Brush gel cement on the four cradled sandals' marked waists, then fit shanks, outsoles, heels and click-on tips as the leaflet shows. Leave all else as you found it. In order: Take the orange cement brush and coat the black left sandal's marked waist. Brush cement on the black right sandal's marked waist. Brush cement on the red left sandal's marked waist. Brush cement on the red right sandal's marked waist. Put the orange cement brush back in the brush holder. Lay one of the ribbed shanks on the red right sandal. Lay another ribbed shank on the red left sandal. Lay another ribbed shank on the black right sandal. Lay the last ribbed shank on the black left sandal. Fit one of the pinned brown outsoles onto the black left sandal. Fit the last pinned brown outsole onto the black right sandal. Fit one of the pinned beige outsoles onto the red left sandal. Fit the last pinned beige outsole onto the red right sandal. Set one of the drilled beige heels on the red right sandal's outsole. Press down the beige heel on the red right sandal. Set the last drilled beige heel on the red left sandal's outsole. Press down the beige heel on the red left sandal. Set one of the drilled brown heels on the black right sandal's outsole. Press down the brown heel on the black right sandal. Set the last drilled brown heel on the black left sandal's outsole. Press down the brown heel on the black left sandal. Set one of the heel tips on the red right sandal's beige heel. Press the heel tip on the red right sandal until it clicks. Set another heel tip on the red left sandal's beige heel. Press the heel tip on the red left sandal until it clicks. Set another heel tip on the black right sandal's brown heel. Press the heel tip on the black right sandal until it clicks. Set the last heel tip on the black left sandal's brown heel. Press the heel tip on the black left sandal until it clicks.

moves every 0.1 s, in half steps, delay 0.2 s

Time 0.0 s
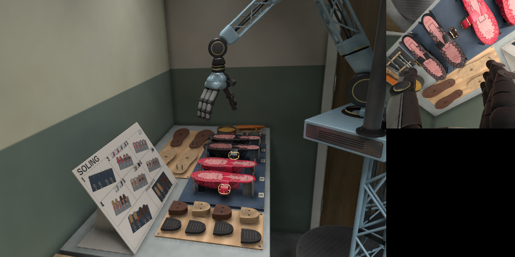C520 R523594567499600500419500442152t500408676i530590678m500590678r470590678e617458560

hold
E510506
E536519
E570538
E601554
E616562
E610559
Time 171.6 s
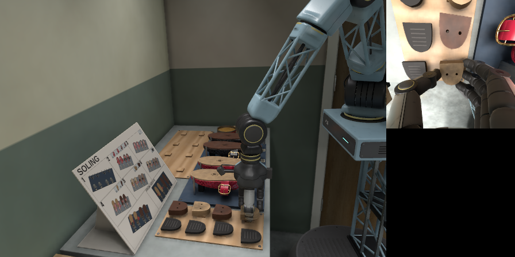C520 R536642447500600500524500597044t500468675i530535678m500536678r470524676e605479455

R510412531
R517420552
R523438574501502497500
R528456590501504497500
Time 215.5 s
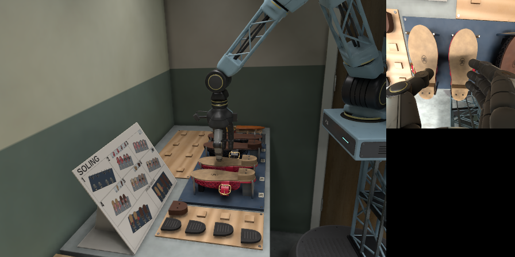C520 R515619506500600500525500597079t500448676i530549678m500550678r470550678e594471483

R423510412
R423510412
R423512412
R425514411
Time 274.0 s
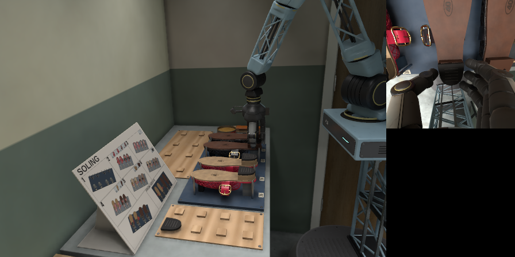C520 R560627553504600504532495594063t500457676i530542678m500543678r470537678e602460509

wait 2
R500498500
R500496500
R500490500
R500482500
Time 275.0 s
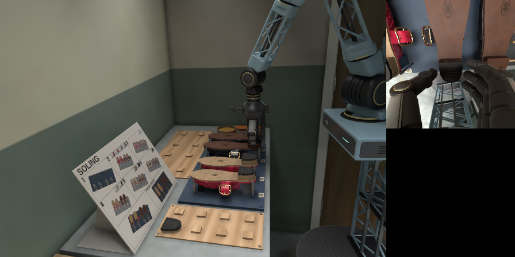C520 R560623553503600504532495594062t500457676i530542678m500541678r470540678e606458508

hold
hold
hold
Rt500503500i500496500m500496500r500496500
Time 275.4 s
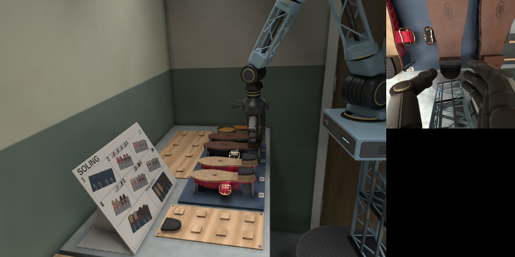C520 R560621553503600504532495594062t500457676i530542678m500541678r470540678e608457508

Rt500507500i500493500m500493500r500493500
R498500501500498500500t500510500i500490500m500490500r500490500
R498500501498498501500t500512500i500489500m500489500r500489500
R496500502499496503500t500512500i500488500m500488500r500488500
R496500502497496504500t500512500i500488500m500488500r500488500
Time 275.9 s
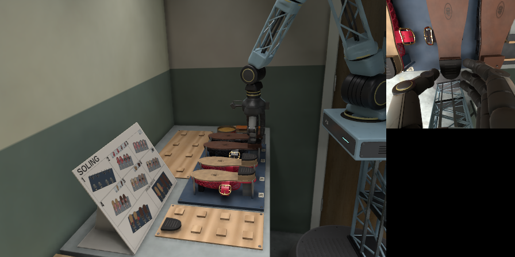C520 R560621553503600504532495595044t500465676i530532678m500532678r470531678e608457508

R495500503496494502500t500504499i500497499m500497499r500498499
R495500503496494502500t500517494i500491497m500491497r500491497
R495500503t500502500i500497500m500497500r500498500
R496500502496496502500t500502501i500497501m500497501r500497501
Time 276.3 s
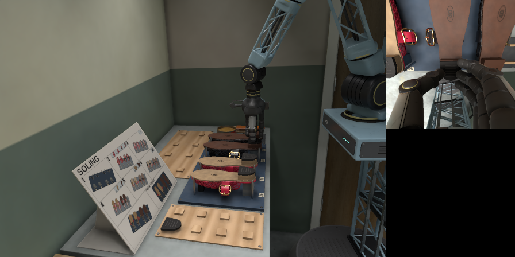C520 R559621554502600502528498596024t500475675i530523677m500523677r470522677e608456511

R495500503496494502500t500506499i500497500m500497500r500497500
R496502505497494504500t500522491i500488496m500488496r500488496
R496506502499496503500t500499501i500499500m500499500r500499500
R498512501i500503501m500503501r500503501
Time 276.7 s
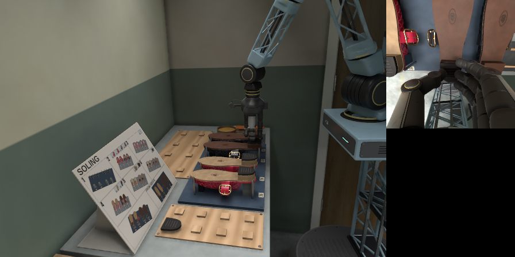C520 R558621554500600500525500597008t500485673i530517677m500517677r470516677e608456513

R498522501
R500526500r500504501
R500532500
R500538500t500495502m500503502r500504502
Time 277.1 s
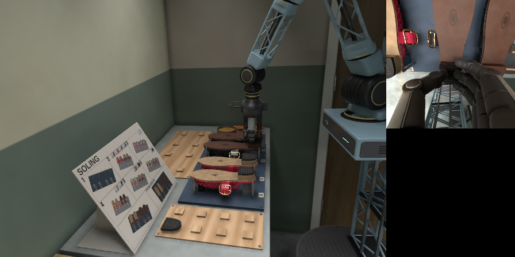C520 R558623555499600500524500597012t500482674i530519678m500517677r470517676e606457514

R502536499500500500500m500504503
Rt500498502i500499500m500503502r500503502
R501536497t500503500i500497499m500500501r500501501
Rt500509498i500494498m500498500r500498500
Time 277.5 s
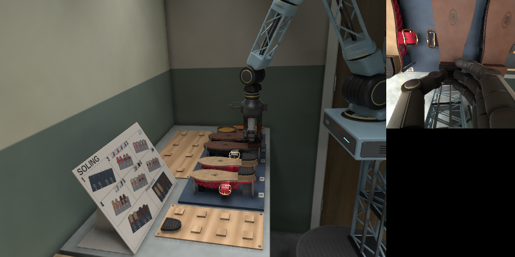C520 R558624555500600499524501597012t500481674i530519678m500517676r470516676e605458515

Rt500511497i500493498m500496500r500496500
Rt500507498i500499499m500499500r500499500
R502532499t500489503i500514502m500513503r500513503
R500522496t500468505i500530503m500529504r500524504
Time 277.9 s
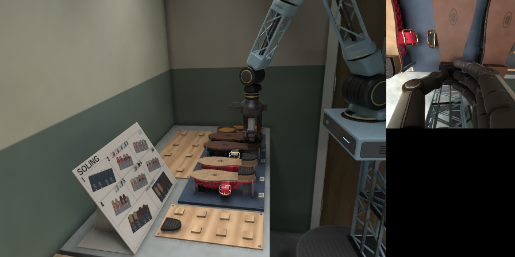C520 R558624555500600499524501597005t500487671i530513676m500515674r470515674e604458514

R501508497t500461505i500530502r500533504
R497492495t500456505i500524500m500532505r500537504
R493478488t500460502m500533502r500534502
R478466471t500486500m500516500r500511500e523490472
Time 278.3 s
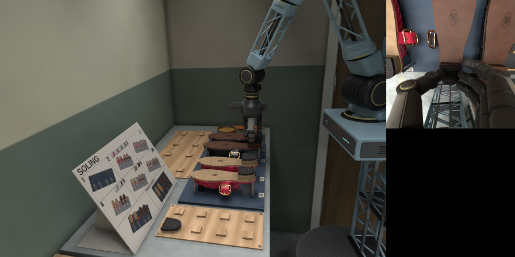C520 R558624554500600500524500597058t500458676i530544679m500539678r470542678e606458514

R462470450t500499500m500503500r500499500
R444484430t500507500m500495500
R435494417
R431498410
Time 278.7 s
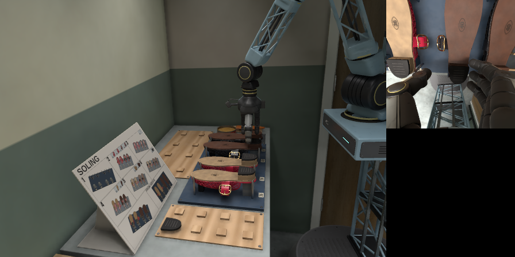C520 R551618545500600500524500597085t500445676i530550678m500553678r470551678e609457507

R429500406500500500500
R429502406
R430500408500500500500
R430502408
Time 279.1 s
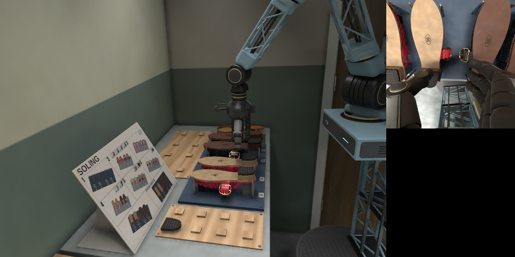C520 R537618527500600500524500597079t500448676i530550678m500550678r470550678e605460496

R429504409501500502500
R429506409
R429508409
R430510408
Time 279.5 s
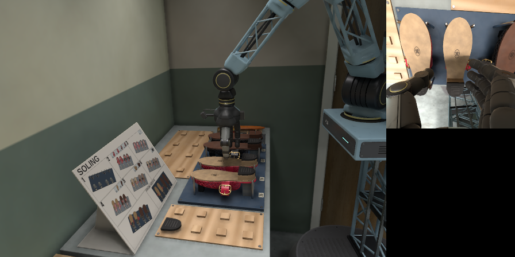C520 R523618509500600501525499597079t500448676i530550678m500550678r470550678e600466485

R431512410
R430512408500500500500
R429512409503500501500
R429514409
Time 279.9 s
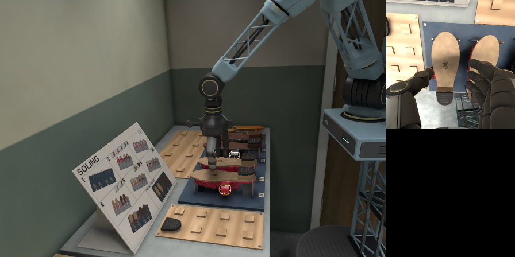C520 R509620490501600501525498597079t500448676i530550678m500550678r470550678e593475475

R431514410
R432516411
R432522411
R432530411e463568456
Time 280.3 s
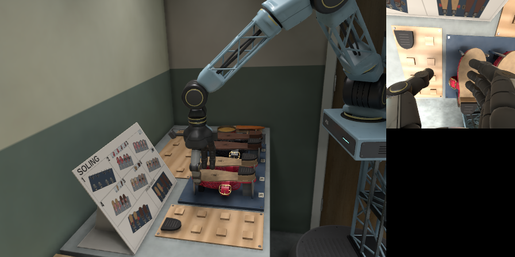C520 R495623472501600503525497597079t500448676i530550678m500550678r470550678e587485465

R434540415
R436546419
R441550423
R447546435
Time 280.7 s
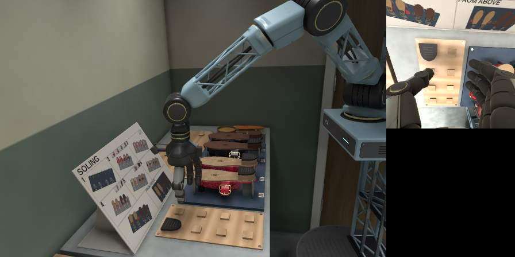C520 R481630454501600503525497597079t500448676i530550678m500550678r470550678e579500457

R459540449
R474528469
R487516484
R495506496
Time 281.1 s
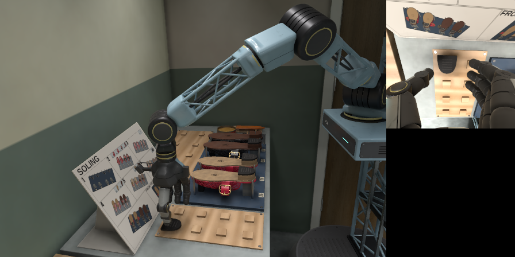C520 R473638443501600503525497597079t500448676i530550678m500550678r470550678e573513453

hold
hold
hold
hold
